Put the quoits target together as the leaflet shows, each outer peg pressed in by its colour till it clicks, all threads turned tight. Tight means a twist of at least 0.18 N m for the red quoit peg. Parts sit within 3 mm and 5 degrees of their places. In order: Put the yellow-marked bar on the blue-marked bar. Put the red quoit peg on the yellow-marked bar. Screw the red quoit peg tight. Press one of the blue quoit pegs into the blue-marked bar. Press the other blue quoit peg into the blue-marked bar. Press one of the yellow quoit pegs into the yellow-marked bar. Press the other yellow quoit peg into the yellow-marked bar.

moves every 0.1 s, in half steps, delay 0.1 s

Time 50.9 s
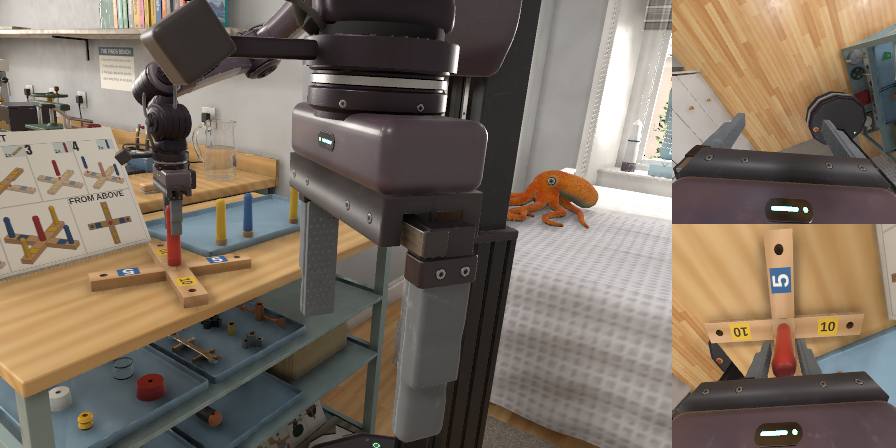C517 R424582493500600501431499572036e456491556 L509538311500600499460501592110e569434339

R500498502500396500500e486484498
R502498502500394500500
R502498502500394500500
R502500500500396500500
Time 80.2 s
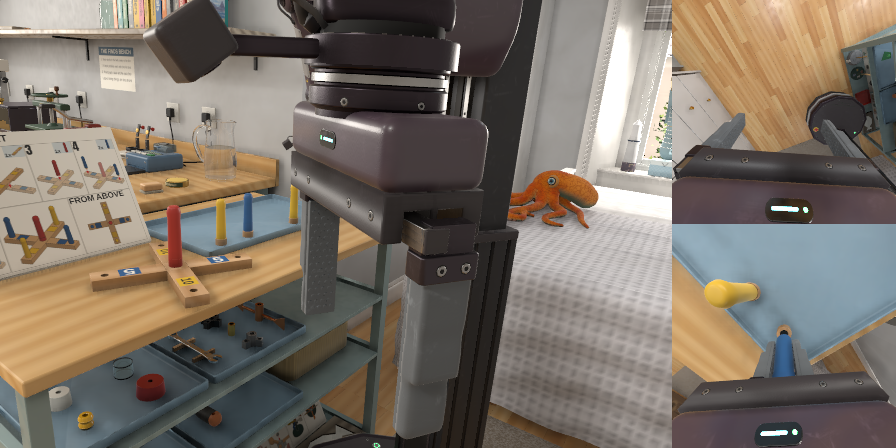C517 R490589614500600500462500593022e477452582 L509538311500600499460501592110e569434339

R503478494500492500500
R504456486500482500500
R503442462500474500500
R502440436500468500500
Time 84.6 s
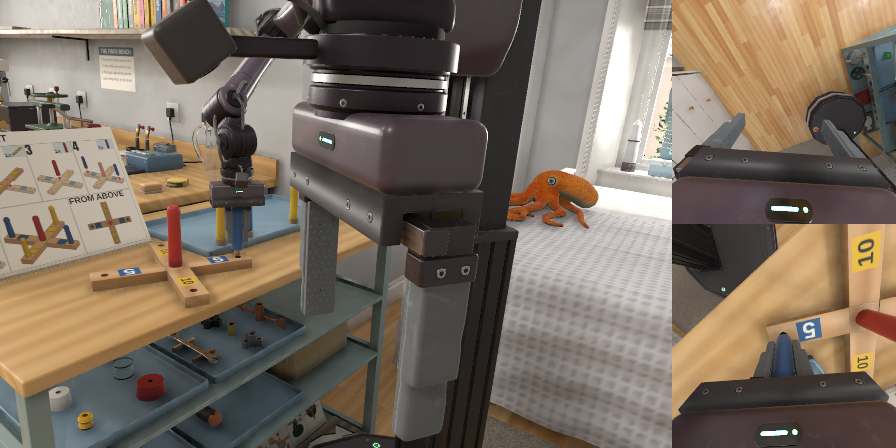C517 R453592511500600500407500462022e466479572 L509538311500600499460501592110e569434339

R502500500
hold
hold
R502504500
R502506500
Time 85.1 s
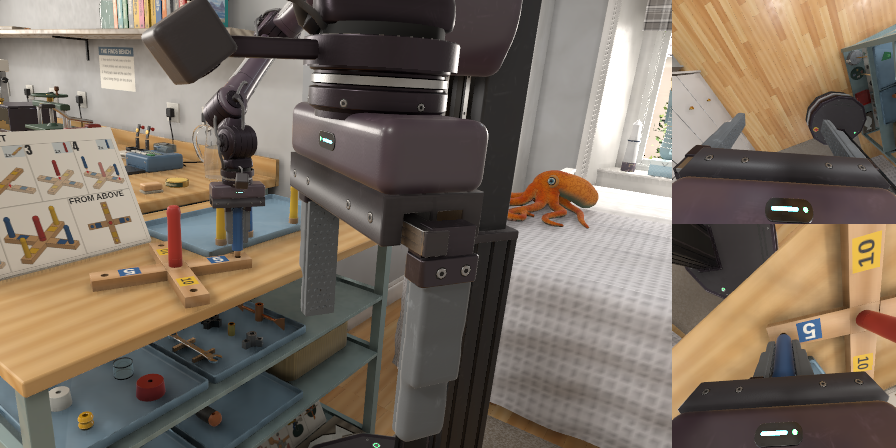C517 R453592510500600500407500462022e466479572 L509538311500600499460501592110e569434339

R502506500
R502506502
R502508502
R502510502
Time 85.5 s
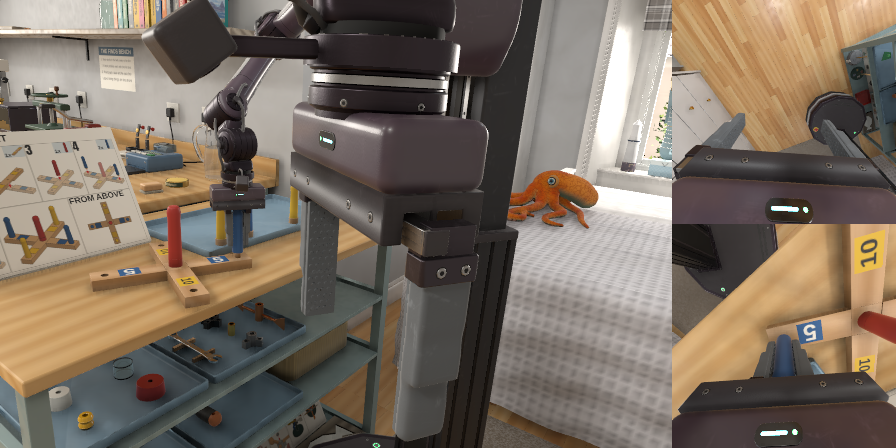C517 R453593510500600500407500462022e466480572 L509538311500600499460501592110e569434339

hold
R502504500
hold
hold
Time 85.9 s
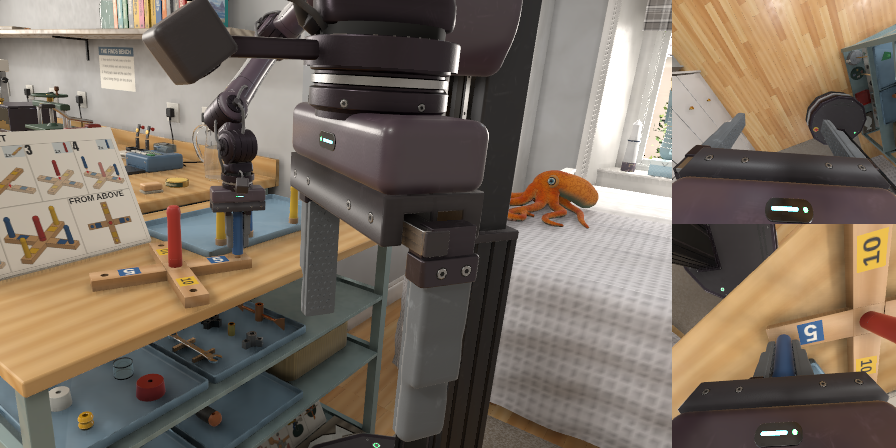C517 R453594510500600501407500462022e466481571 L509538311500600499460501592110e569434339

R502510502
R502516502
R502518500
R502522500
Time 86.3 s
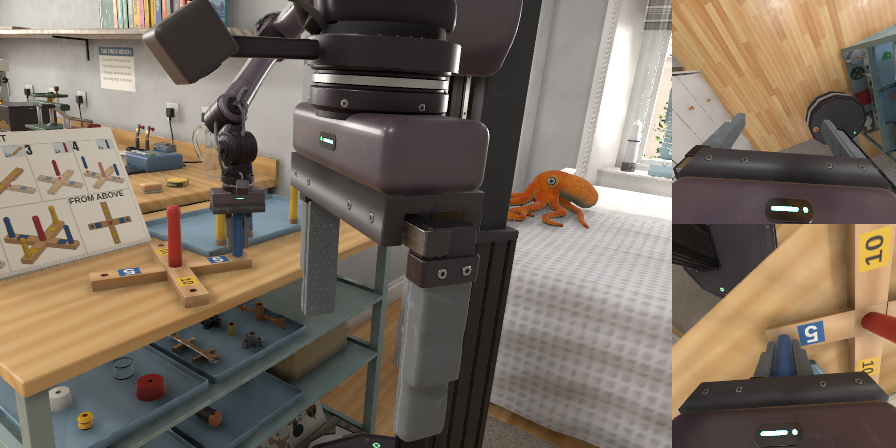C517 R453595510500600500407500462022e467482571 L509538311500600499460501592110e569434339

R500522502
R500522502
hold
hold
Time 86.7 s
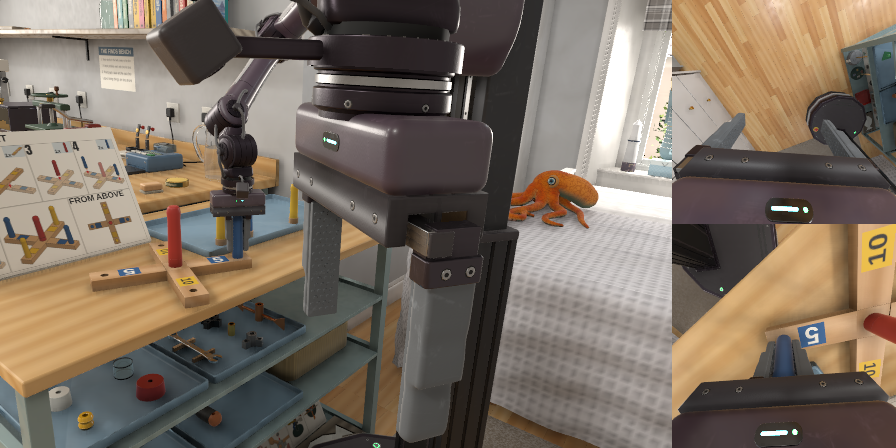C517 R454597510500600500408500462023e467482571 L509538311500600500460500592110e568434339

R502510502
R502500502
R502496502
R502492502
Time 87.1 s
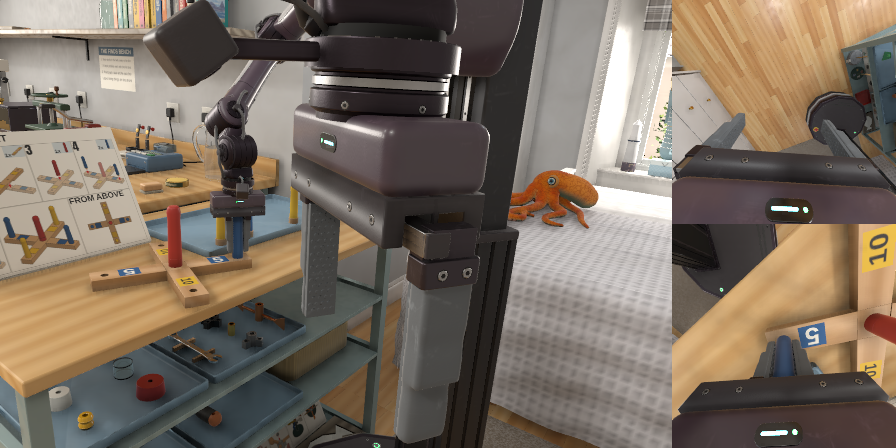C517 R453597510500600500408500462022e467482571 L509538311500600499460501592110e569434339

hold
R502494502
hold
R500496500
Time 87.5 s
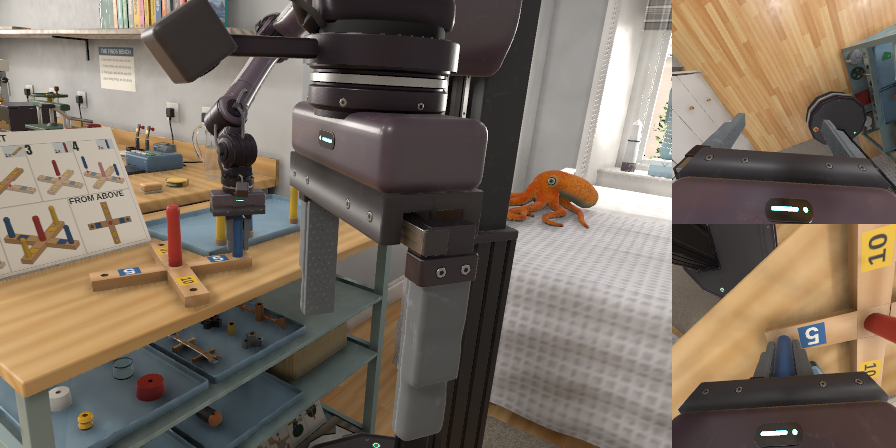C517 R454596510500600500407500462022e467482571 L509538311500600499460501592110e569434339

hold
hold
R500502500
R500506500500500502532
R502504502
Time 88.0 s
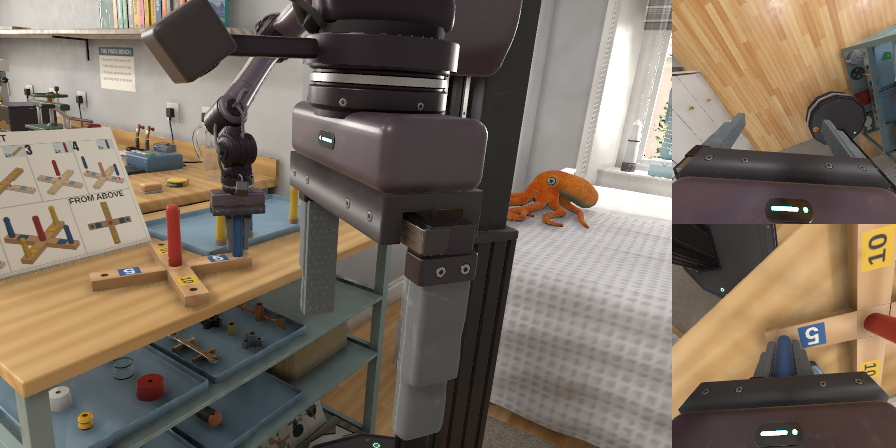C517 R453596510500600500407500462022e467482571 L509538311500600499460501592110e569434339

hold
hold
hold
hold
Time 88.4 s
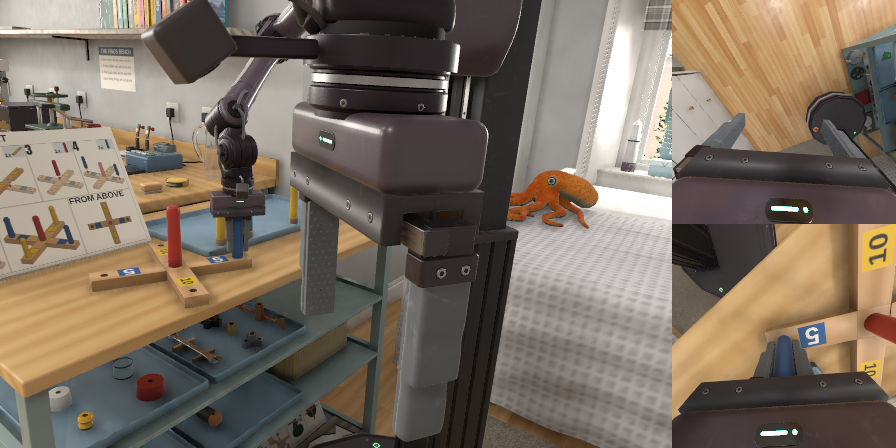C517 R453597510500600500407500462022e467482571 L509538311500600499460501592110e569434339

hold
hold
hold
hold
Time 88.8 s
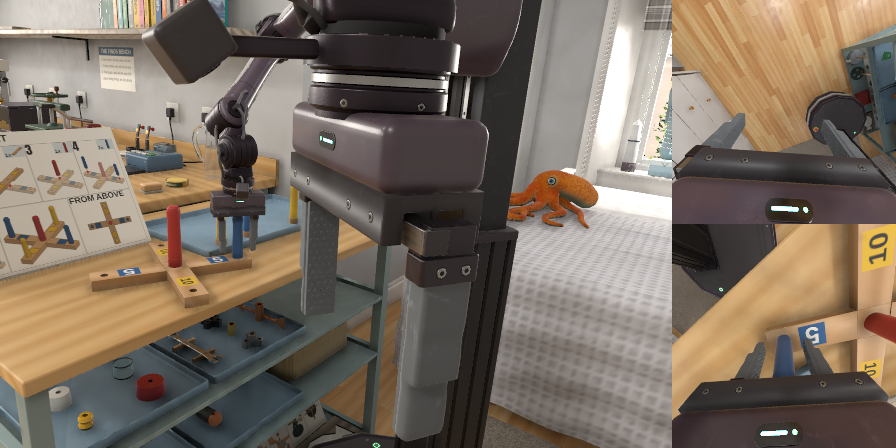C517 R453597510500600500407500462054e467482571 L509538311500600499460501592110e569434339

R502498502
R502482502
R502460504500502500500
R501440512500512500500
R501430526500522500500
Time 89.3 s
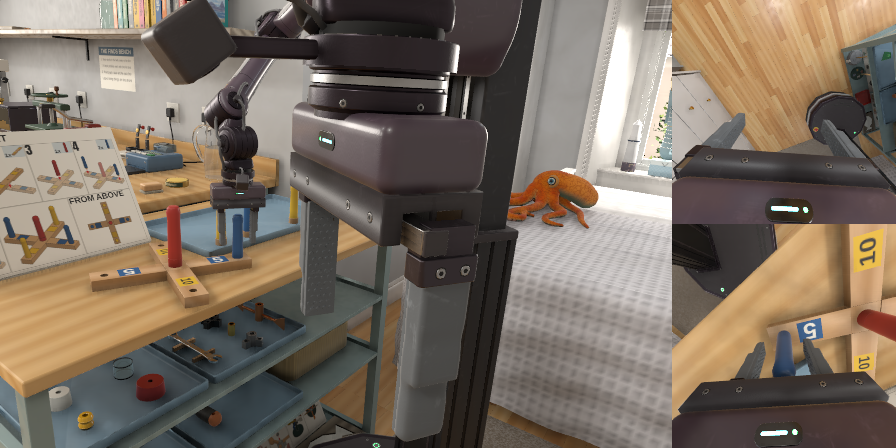C517 R453589511499600500406500466054e467477573 L509538311500600499460501592110e569434339

R500430548500528500500
R500440566498532498500
R499448578498534498500
R498454582500534500500
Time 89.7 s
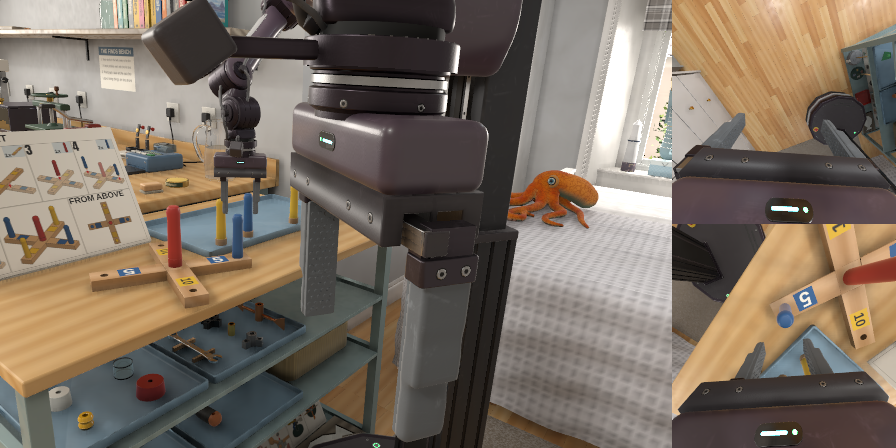C517 R453575524500600500401500488054e471457580 L509538311500600499460501592110e569434339

R500460587500534500500
R499466589500534500500
R497472590500534500500
R497478590500532500500e531440498
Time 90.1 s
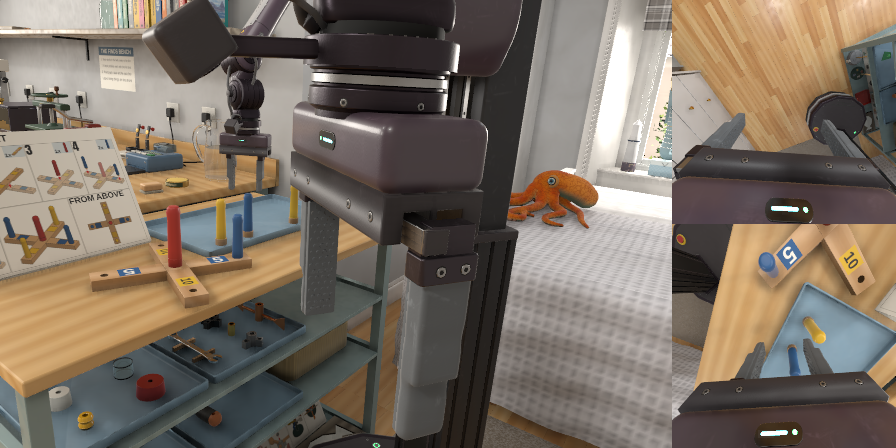C517 R452567543500600500401500515054e477437580 L509538311500600499460501592110e569434339

R497492588500530500500
R499508578500530500500
R499522554500524500500
R499530528500516500500
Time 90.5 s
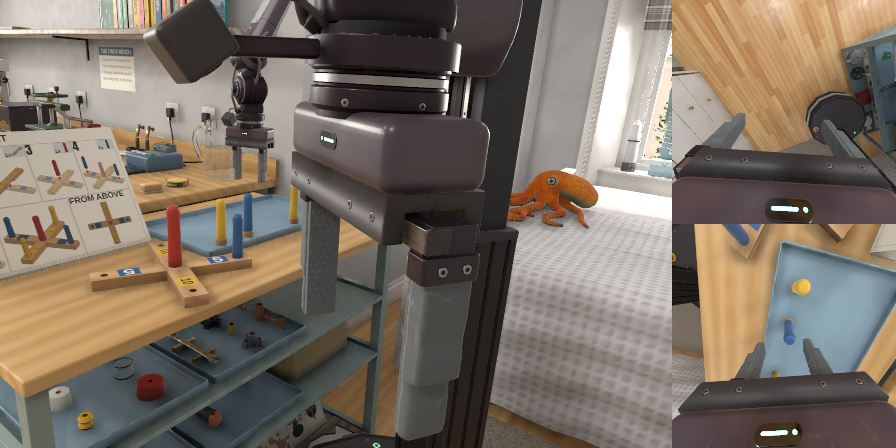C517 R452569559500600500407500536054e480432580 L509538311500600499460501592110e569434339

R501526510500508500500
R504516502
R504506500
R502502500
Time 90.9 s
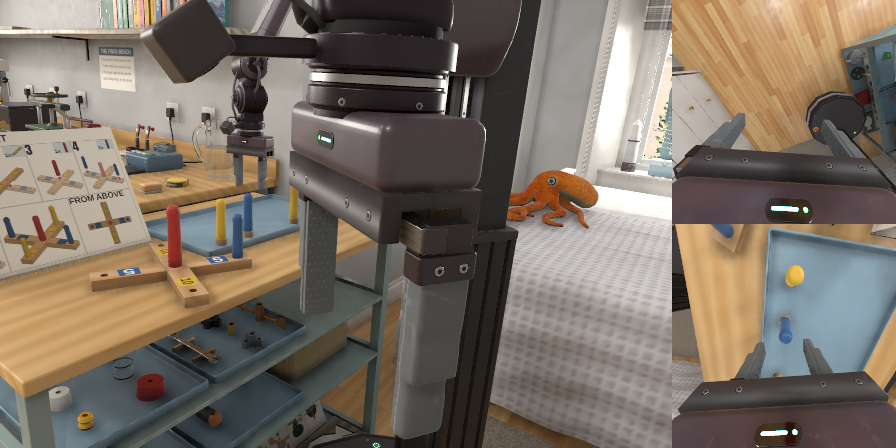C517 R452573561500600500408500539054e479435581 L509538311500600499460501592110e569434339

hold
hold
R498518500
R494540497500500500485
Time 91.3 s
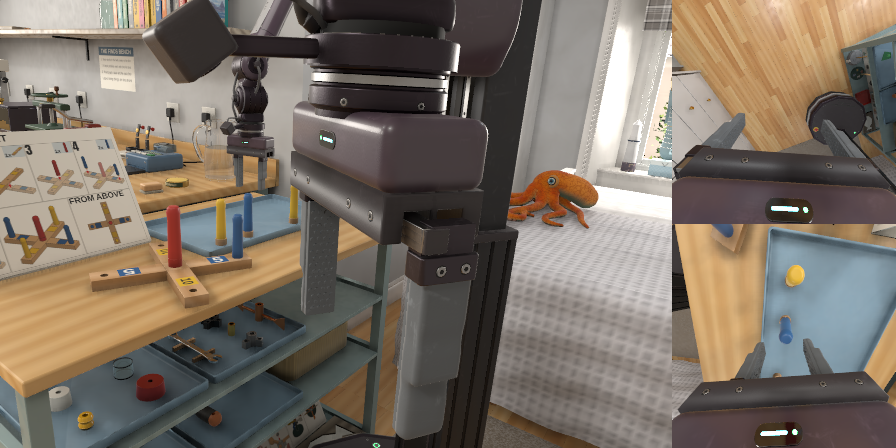C517 R451574560500600500408500539054e478437581 L509538311500600499460501592110e569434339

R494562497
R496576500
R500576500
R502562502
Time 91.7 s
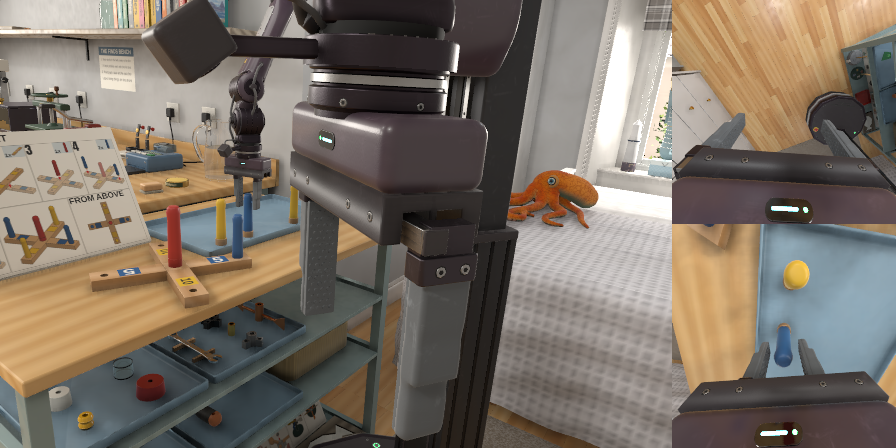C517 R450590560501600500408500539039e474451581 L509538311500600499460501592110e569434339

R502544502500500502500
R502530500
R502514500
hold
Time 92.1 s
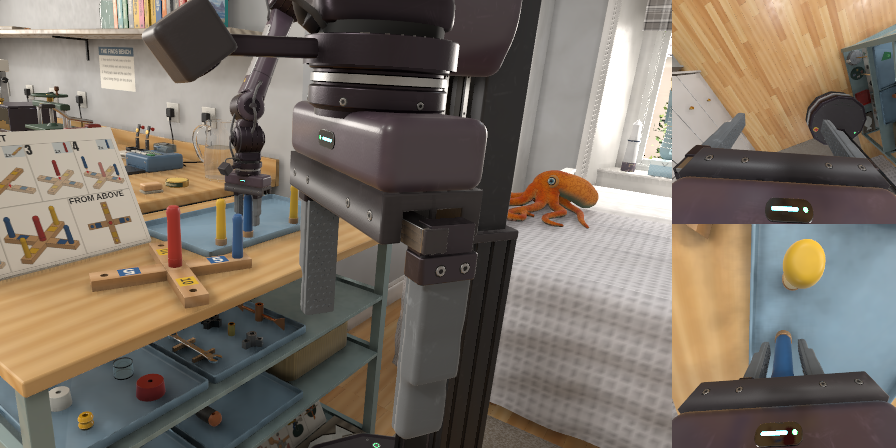C517 R450597560500600500408500539039e472458580 L509538311500600499460501592110e569434339

hold
R502500500500500500461
hold
hold
hold
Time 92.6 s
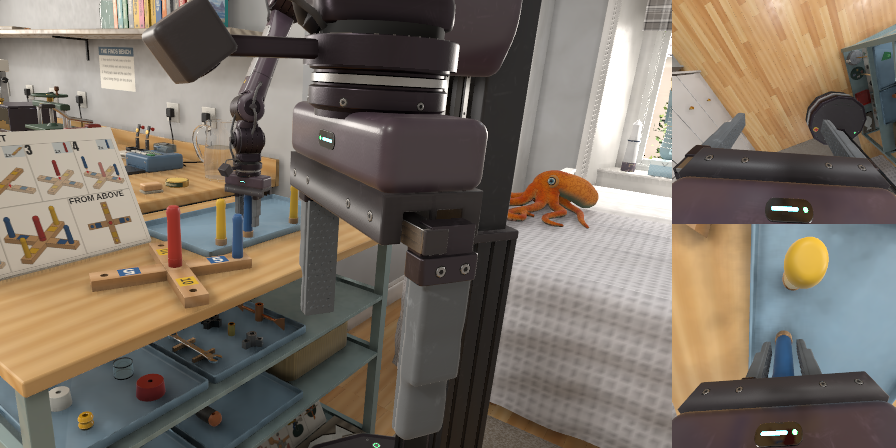C517 R450597560500600500408500539023e472458580 L509538311500600499460501592110e569434339

hold
hold
R502496500
R502484502
R500470502
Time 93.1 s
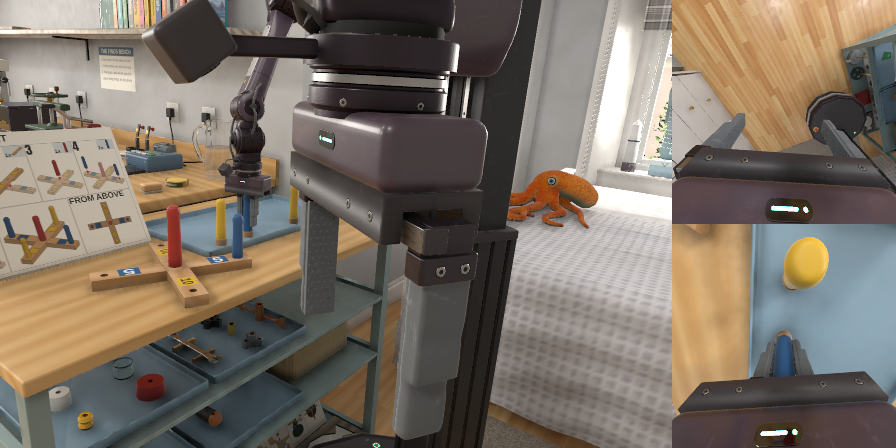C517 R451597560500600500408500539022e473457580 L509538311500600499460501592110e569434339

R500464500
R502468500
R502482500
hold
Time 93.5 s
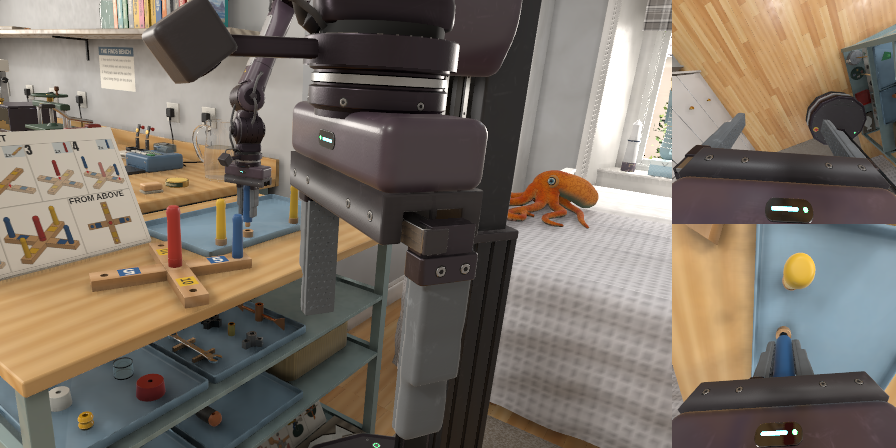C517 R450590560500600500408500539022e474451581 L509538311500600499460501592110e569434339

R502498500
hold
R498498500
R482492496500504500500
R461486489500510500500
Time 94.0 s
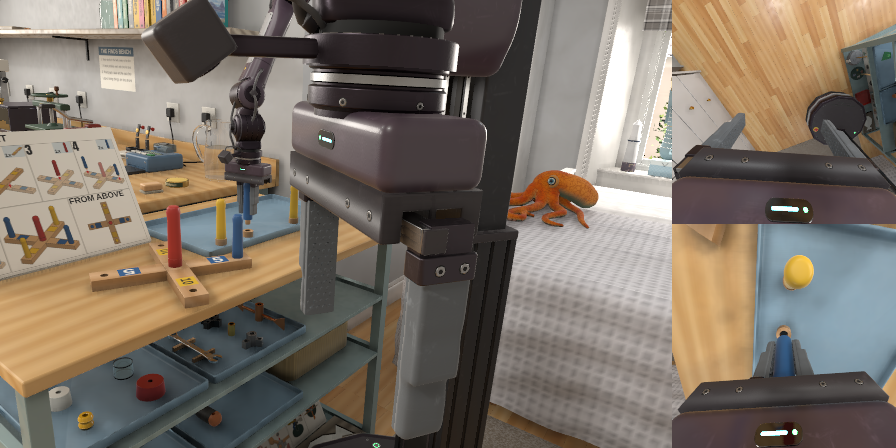C517 R450589560500600500408500539022e474451581 L509538311500600499460501592110e569434339

R436482478500514500500
R419482468500518500500
R410482459500520500500
R411484449500520500500
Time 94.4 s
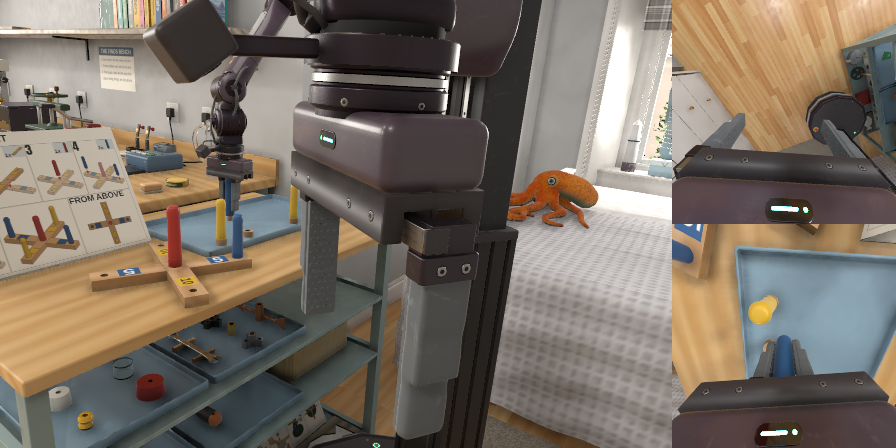C517 R435585554500600500413500550022e471457580 L509538311500600499460501592110e569434339

R414484441500522500500
R419484436500522500500
R424486428500520500500
R431486423502520500500
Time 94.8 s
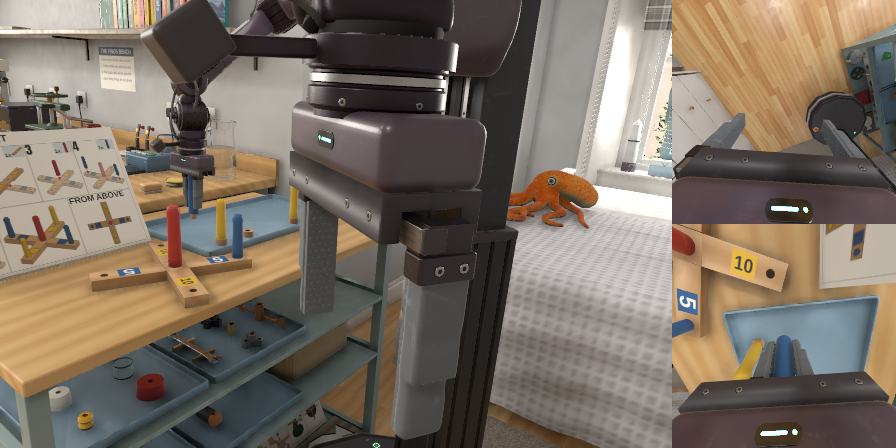C517 R416582541500600500423500563022e464470574 L509538311500600499460501592110e569434339

R437488418502522500500e452552446
R444488413500522502500
R453490408500520502500
R461492405500518500500
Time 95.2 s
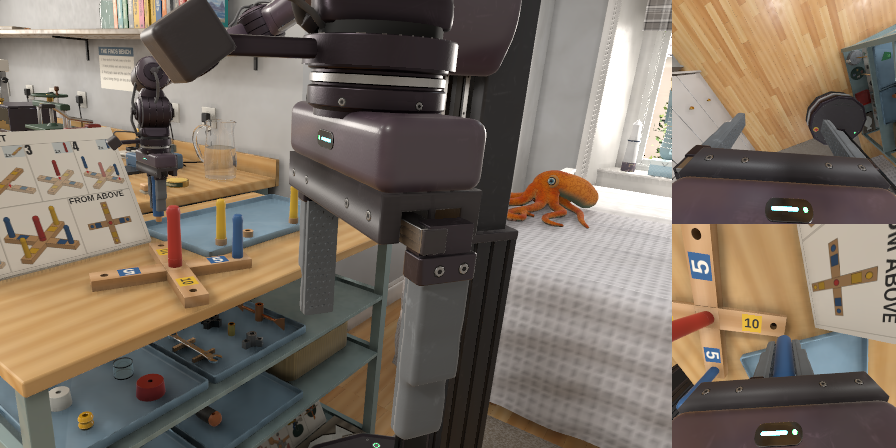C517 R402580522500600500434500575022e454481562 L509538311500600499460501592110e569434339

R468494401500512500500
R474496398
R484500397
R492504396
